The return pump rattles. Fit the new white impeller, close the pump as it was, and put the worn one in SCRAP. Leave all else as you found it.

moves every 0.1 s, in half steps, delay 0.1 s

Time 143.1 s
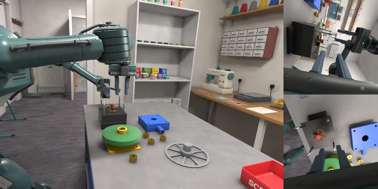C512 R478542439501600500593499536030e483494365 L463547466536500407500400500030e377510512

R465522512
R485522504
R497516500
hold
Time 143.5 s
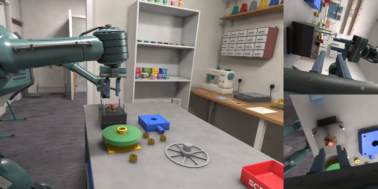C512 R471545441500600500593500536030e482495366 L463547466536500407500400500030e377510512

R502502501
hold
hold
R500516500
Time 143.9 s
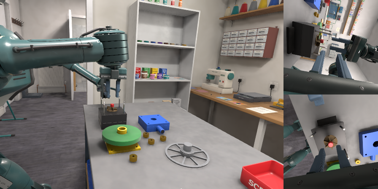C512 R471546441500600500593500536030e482496366 L463547466536500407500400500030e377510512

R500532500500502500500
R501542498
R501542498
R500532500
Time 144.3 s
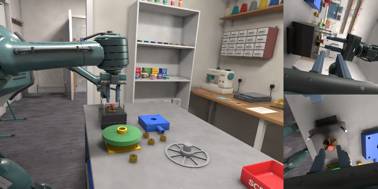C512 R472553441500600500594500535030e483498366 L463547466536500407500400500030e377510512

R500520500
R500510500
hold
hold
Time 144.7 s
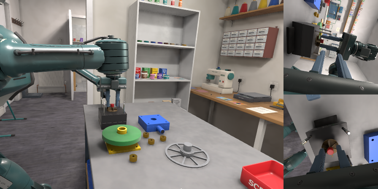C512 R472557441500600500594500535030e483501366 L463547466536500407500400500030e377510512

R500498500500500500483
hold
hold
hold
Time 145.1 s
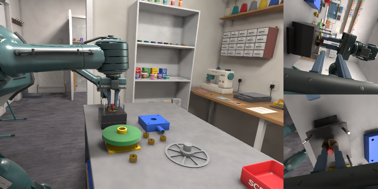C512 R472557441500600500594500535016e483501366 L463547466536500407500400500030e377510512

hold
hold
R500486500
R501470498
R513454485
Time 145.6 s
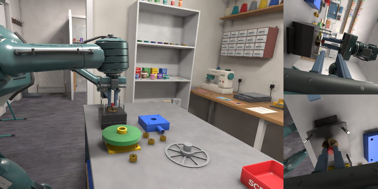C512 R472555441500600500594500535015e483500366 L463547466536500407500400500030e377510512

R529448466
R548462443
R563486422
R571512413
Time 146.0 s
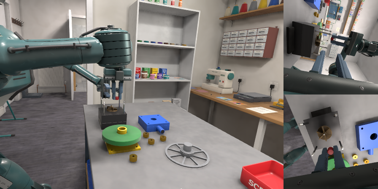C512 R479546432500600501594500535015e485496359 L463547466536500407500400500030e377510512

R571528413
R567540415
R569542416
R569542416
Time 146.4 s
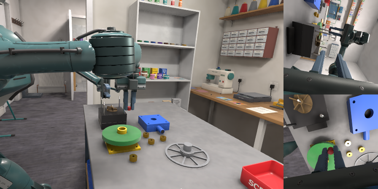C512 R496554411500600501594500535015e488501336 L463547466536500407500400500030e377510512

R568544418e496514433
R563544422
R558544428
R549548441
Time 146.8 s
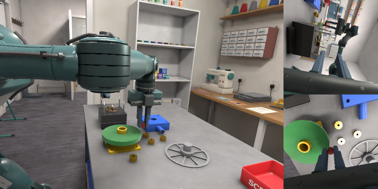C512 R509562396500600500594500535015e487504325 L463547466536500407500400500030e377510512

R537550455
R524550470
R513550485
R506544495
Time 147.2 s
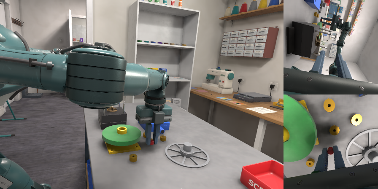C512 R516574387500600500594500535015e486509318 L463547466536500407500400500030e378510512

R501534498
R499518502
hold
R500504500499500502500
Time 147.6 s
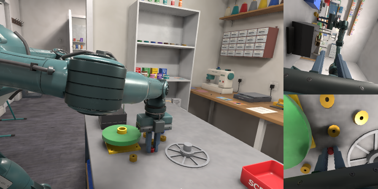C512 R516578387501600500594499535015e486511319 L463547466536500407500400500030e378510512

hold
hold
R500504500500500500514
hold
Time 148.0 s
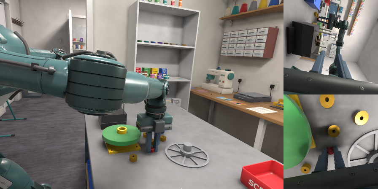C512 R516578387500600500594500535020e486511319 L463547466536500407500400500030e378510512

hold
hold
R502498501
R502482501
R502460501
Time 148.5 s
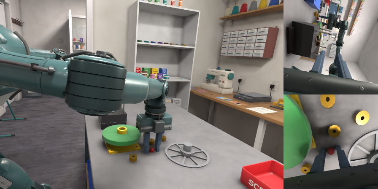C512 R516578387500600500594500535029e486511319 L463547466536500407500400500030e378510512

R500434500
R495420504501504498529
R476420530503528492500
R455428557506554487500
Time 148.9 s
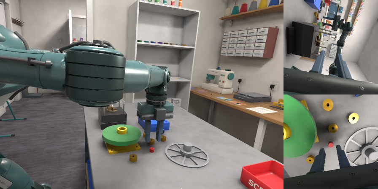C512 R516566387501600501594499534032e486507318 L463547466536500407500400500030e378510512

R441440576510568485500e506464536
R435450582512570486500e507466549
R431458584515570486500
R430460585516570487500
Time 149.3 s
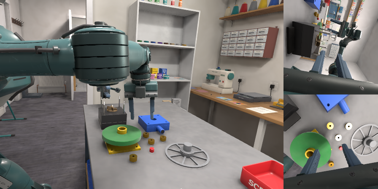C512 R502551404513599505598488483058e487498328 L463547466536500407500400500030e377510512

R431462588518568488500
R432466586521568488500
R431472584522566489500
R435478582524562490500
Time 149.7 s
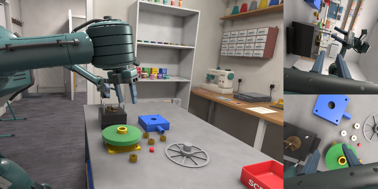C512 R487544422526596509576486437058e487493346 L463547466536500407500400500030e377510512

R441488573523554492500
R448496564522548493500
R460508550521540495500
R472520536517530497500
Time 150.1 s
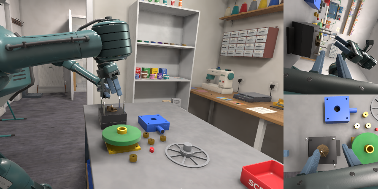C512 R476541436535593513549493413058e484492359 L463547466536500407500400500030e377510512

R485526518508518499500
R495526507
R500516500
hold
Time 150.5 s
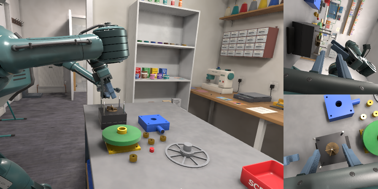C512 R472546441538591514535499406058e483494365 L463547466536500407500400500030e377510512

hold
hold
R500516500502500501500 L518518488
R500532500 L536534477
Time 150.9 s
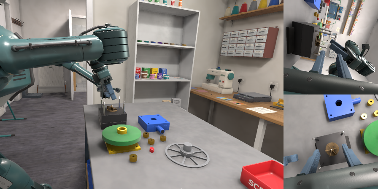C512 R472547441538591514535500407058e483494365 L463547466536500407500400500030e377510512

R502542501 L545538463
R502544501 L542530458
R498542499 L532518454
R498536499 L523508457
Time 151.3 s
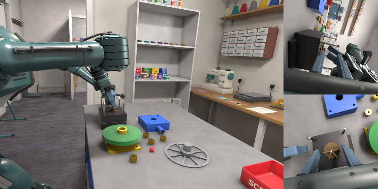C512 R472556441538591514535500406058e483499365 L472554458536500407500400500030e387516508

R500526500 L511512474
R500516500 L502522490
R500508500 L500518500
hold
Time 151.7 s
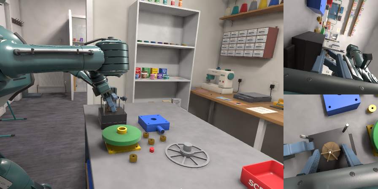C512 R472561441538591515535500406058e483502366 L474556453536499407499400501029e390518507

R502502501
R502500501500500500485
hold
hold
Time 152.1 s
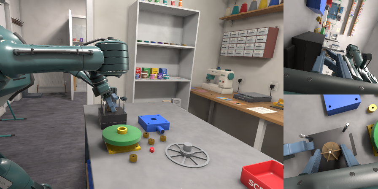C512 R472561441538591515535500406048e483502366 L474556453536499407499400501029e390518506

hold
R502498501
R502484501500500500495
R502466501
R502442501e498460496
R502430501e497458498
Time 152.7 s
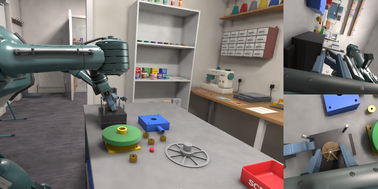C512 R472557441537592514536500407047e483499365 L474556453536498407499400501029e390518506

R498416499e496464499
R498418499e496464495
R498428499e494464498
R498444499e494472501
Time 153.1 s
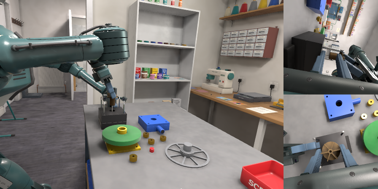C512 R472543441538591515535501406047e483494365 L474556453536499407499400501029e390518506

R498478499e497488500
R503510502e499498502
Re499500502
hold
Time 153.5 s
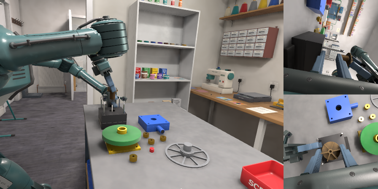C512 R472539441538591515535500406047e482490365 L474556453536499407499400501029e390518506

hold
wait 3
R503502500
hold
R502502501
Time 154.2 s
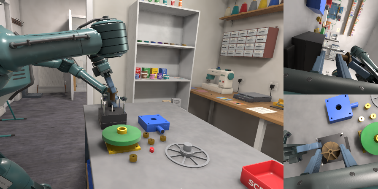C512 R472539441538591515535500406047e482490365 L474556453536499407499400501029e390518506

hold
hold
R519488487500502500500 L500500500
R538476470500504500500 L498488503
R559476451501506498500 L483474520
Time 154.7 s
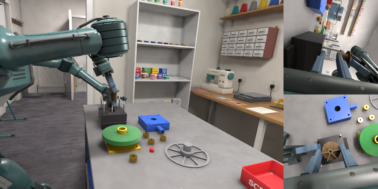C512 R475538439538591514535500406047e483490363 L474556453536499407500400500030e390518506

R574484437500506497500 L468464539e465466519
R589496426500506497500 L461470546
R596506419500508497500 L462478544
R600516417500508497500 L466486537
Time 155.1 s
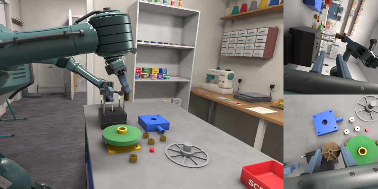C512 R491536425540591513530500405047e486489348 L468550461537500407500400500030e384512510

R596516419500508497500 L474488530
R596516419501508496500 L484494516
R598518417501508496500 L494498505
R599520418500508497500
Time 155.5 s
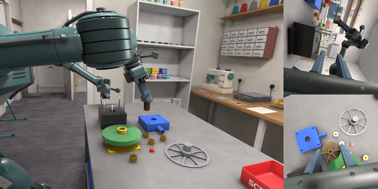C512 R515540405544589510524500403047e487495325 L463547466536500407500400500030e378510512

R599518418500510497500
R596516419501508496500
R596516419501508496500e486510454
R598516420501508496500e488508465
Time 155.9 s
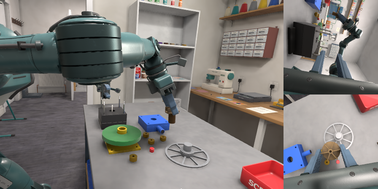C512 R537544387546588508518499402047e484499313 L463548466536500407500400500030e378511512

R598516420501508496500e491508474
R596518419501508496500
R596516419501508496500
R598516420501508496500
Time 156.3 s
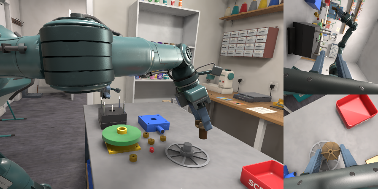C512 R555547372548587506513499401047e483500309 L463547466536500407500400500030e377511512

R596516423501508496500
R587516429502508494500
R579514436502506494500
R568510445501504496500
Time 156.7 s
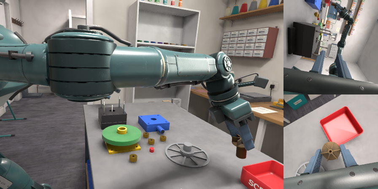C512 R577551353551586503506500400047e484504312 L463547466536500407500400500030e378511512

R558508455500504497500
R545506468501504498500
R533506477
R520502489
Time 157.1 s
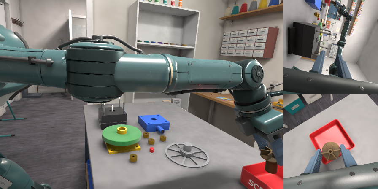C512 R587552345552585502504500400047e487506320 L463548466536500407500400500030e378511512

R507500497
hold
R499500502
hold
hold
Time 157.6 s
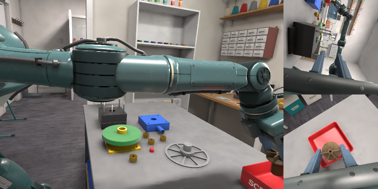C512 R588553345553585502504500400047e487506322 L463547466536500407500400500030e378511512

hold
R497498500
hold
hold
R500500500
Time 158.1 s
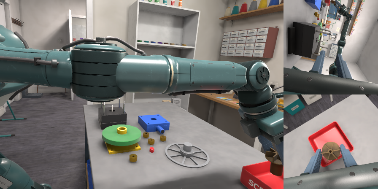C512 R588552345552585502504500400047e487506321 L463548466536500407500400500030e378511512

hold
R502508504
R508522510
R509536511
R505546506500500497500
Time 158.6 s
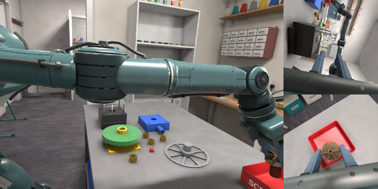C512 R589556346552585502504500400047e487507323 L463547466536500407500400500030e378511512

R502550501
R500544500
R500534500
R500524500
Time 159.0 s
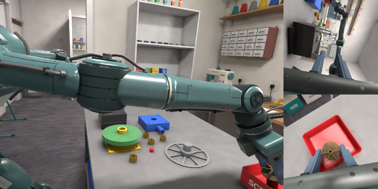C512 R589566347553585502504500400047e487513326 L463548466536500407500400500030e378511512

R500514500
hold
R500510500
hold
L503500500
R500510500499500502511
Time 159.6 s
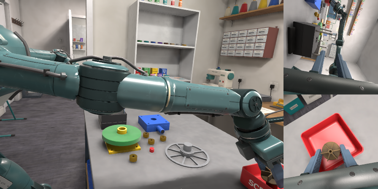C512 R589567346554584502504500400047e487513326 L463547466536500407500400500030e378511512

hold
hold
hold
R494490501
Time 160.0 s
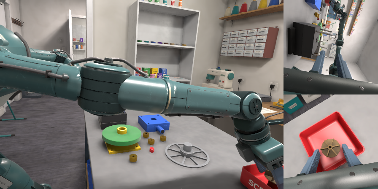C512 R589569346553585502504500400058e487514326 L463548466536500407500400500030e378511512

R488478499
R481460496
R472442498
R463448493495490504503
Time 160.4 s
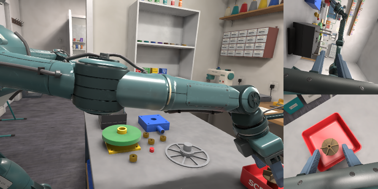C512 R586562346553585502504500400058e486509318 L463547466536500407500400500030e378511512

R456470486486474510500
R447490475477456515500
R431494466469440520500
R416492460465428522500e471480438
